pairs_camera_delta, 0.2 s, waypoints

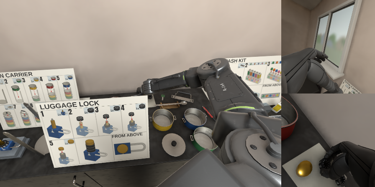R 1 31 826, 0 69 72, -36 -67 65, 26, tips 13 20 104, 20 58 105, 5 58 105, -8 34 52, -18 33 47. L -456 16 -22, -9 -32 94, 94 30 19, 81, tips 13 10 103, 18 -89 104, 3 -89 105, -11 -90 102, -24 -88 86. Base. Head -32 46. Camera 634, 0 -69 -72

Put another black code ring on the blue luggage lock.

R: position x=+0 y=-55 z=-58 rotation rx=+0.2 ry=-0.4 rz=-0.3 grip=-14 thumb thumb_x=+0 thumb_y=+9 thumb_z=-1 index index_x=-1 index_y=-6 index_z=-1 middle middle_x=+0 middle_y=-4 middle_z=-1 ring ring_x=+0 ring_y=+0 ring_z=-3 little little_x=+0 little_y=+1 little_z=-3 | L: position x=+0 y=+0 z=-1 rotation rx=+0.1 ry=+0.0 rz=+0.0 | base forward=+0 left=+0 turn_left=+0.0 | head pan=+0.9 tilt=-0.3
